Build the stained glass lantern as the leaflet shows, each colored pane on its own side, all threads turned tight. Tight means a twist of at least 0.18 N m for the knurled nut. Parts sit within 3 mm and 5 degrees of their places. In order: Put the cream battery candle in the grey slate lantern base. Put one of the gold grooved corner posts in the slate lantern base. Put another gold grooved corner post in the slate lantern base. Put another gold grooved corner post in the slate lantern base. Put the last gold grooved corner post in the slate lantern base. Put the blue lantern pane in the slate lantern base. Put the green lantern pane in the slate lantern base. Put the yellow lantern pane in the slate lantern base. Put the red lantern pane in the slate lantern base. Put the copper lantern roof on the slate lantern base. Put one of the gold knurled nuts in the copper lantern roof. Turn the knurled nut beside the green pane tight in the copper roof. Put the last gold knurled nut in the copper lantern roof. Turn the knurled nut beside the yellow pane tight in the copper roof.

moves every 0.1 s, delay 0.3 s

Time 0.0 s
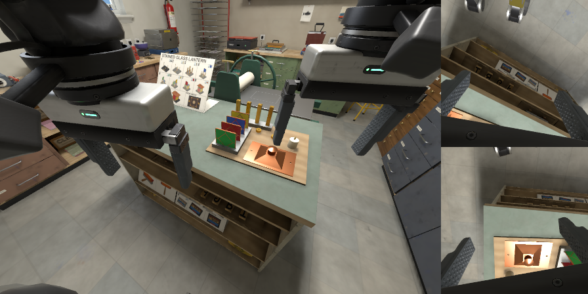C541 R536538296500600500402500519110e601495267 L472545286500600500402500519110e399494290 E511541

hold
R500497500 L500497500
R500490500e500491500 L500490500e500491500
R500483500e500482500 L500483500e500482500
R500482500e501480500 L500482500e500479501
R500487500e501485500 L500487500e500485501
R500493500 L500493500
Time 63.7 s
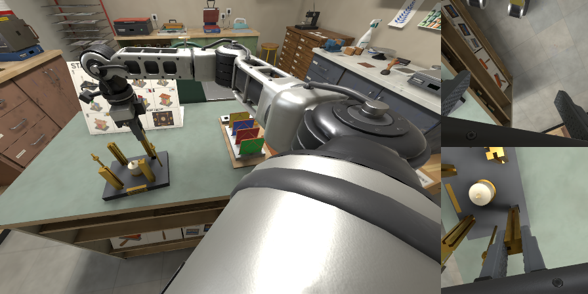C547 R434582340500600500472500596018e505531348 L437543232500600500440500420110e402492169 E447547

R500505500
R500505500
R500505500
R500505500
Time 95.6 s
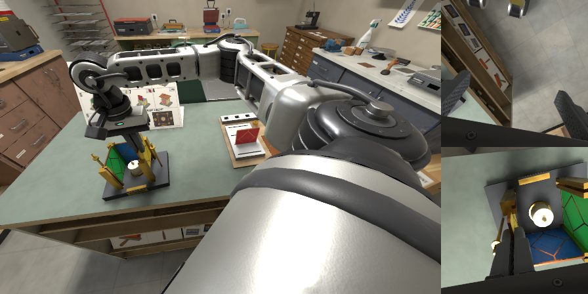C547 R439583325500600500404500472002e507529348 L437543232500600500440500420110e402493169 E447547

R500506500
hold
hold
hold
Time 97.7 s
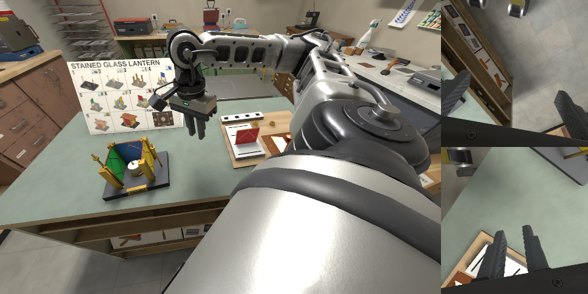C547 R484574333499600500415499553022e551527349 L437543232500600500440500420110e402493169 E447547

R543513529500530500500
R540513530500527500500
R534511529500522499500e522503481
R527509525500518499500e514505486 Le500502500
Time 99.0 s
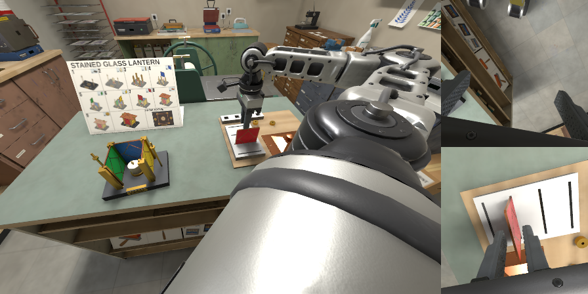C547 R520584359500600500481500598022e585530327 L437542232500600500440500420110e402493169 E447547

R500514499
R500512500
R500509500
R500505500
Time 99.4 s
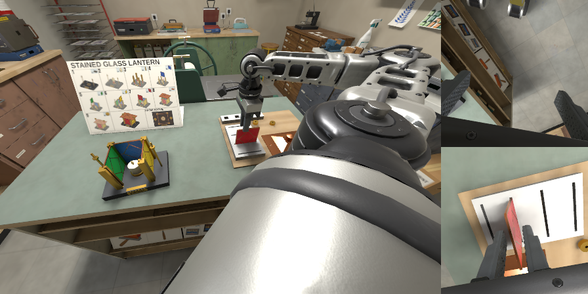C547 R520588359500600500481500598022e585530327 L437542232500600500440500420110e402493169 E447547

hold
hold
R500500500500500500478
hold
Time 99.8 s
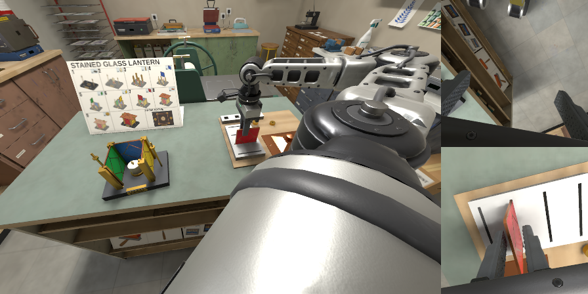C547 R520592359500600500481500598022e585529328 L437542232500600500440500420110e402492169 E447547

hold
hold
hold
hold
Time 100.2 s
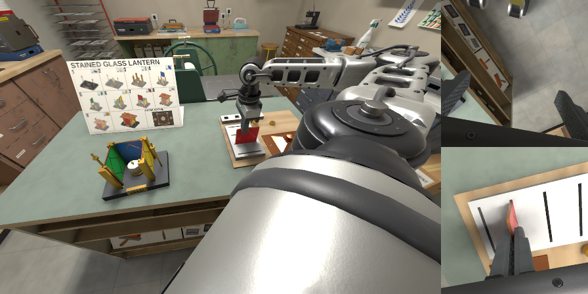C547 R520592359500600500481500598002e585529328 L437542232500600500440500420110e402493169 E447547

R500489500
R499477499
R493469493
R486467486500499500500
R476469477
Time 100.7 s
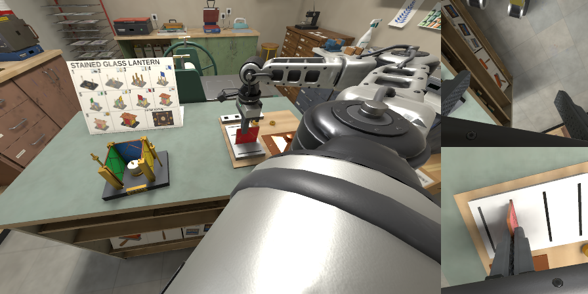C547 R520591359500600500481500598002e585529327 L437542232500600500440500420110e402493169 E447547

R467474470
R461478467500499500500
R459481466
R457484467499498500500
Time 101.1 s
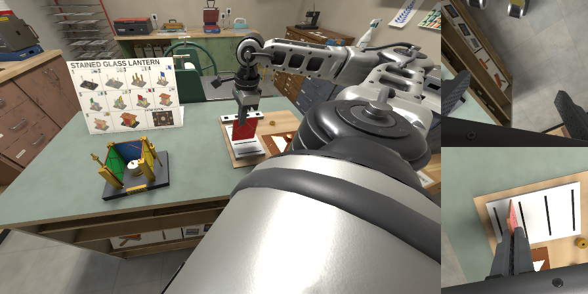C547 R514577353500600500480499598002e583529330 L437542232500600500440500420110e402492169 E447547

R455486469e450491527
R453487471e446486524
R452487472500499500500
R452486474500498500500
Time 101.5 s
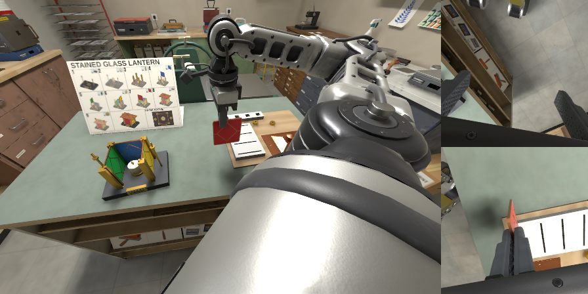C547 R495568337500600500478500598002e562527345 L437543232500600500440500420110e402492169 E447547

R451486476500498501500
R449486479500497501500
R448486481500496501500
R447487483
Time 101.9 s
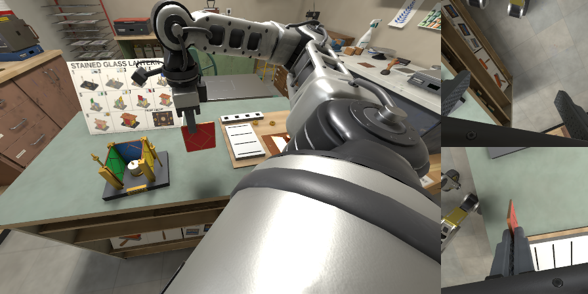C547 R477564326501600500476500597002e543523351 L437543232500600500440500420110e402493169 E447547

R447488485
R447491487e451488485
R449494490
R454498493
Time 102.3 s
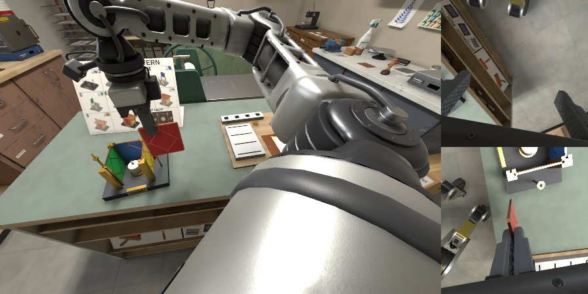C547 R452557317500600500472500596002e512517349 L437543232500600500440500420110e402493169 E447547

R461503495
R473510498
R484514500
R493510501
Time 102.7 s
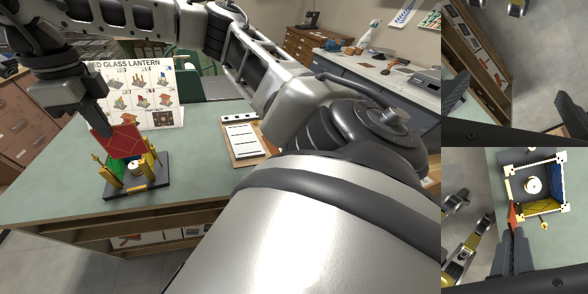C547 R433555313500600500473500596002e497515343 L437543232500600500440500420110e402493169 E447547

R498504501500500500500
hold
hold
hold
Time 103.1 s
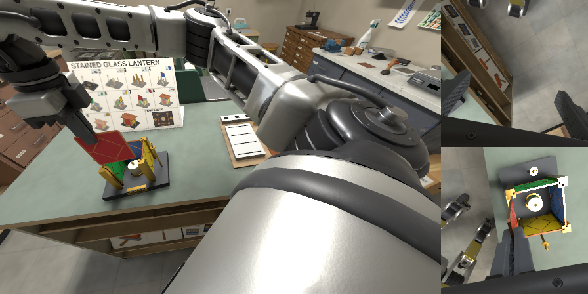C547 R425559312500600500472500596002e491516339 L437543232500600500440500420110e402493169 E447547

R501501500
R501503500
R500505500
R500505500
R500505500
R500505500
